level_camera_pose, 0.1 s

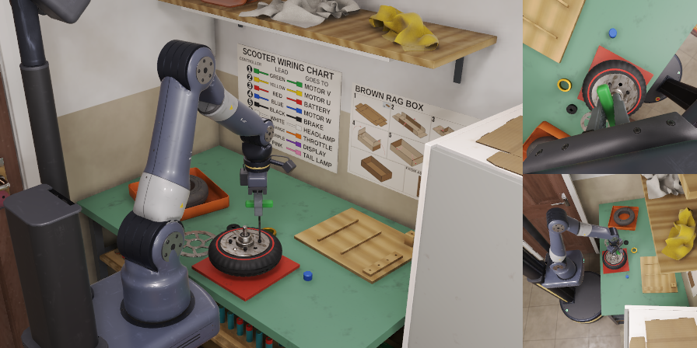R -16 872 1508, 1 100 0, -2 1 -100, 15. Base. Camera 1060, 0 45 89, 100 1 0
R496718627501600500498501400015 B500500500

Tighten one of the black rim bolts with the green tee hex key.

R496718627500600501548500412000
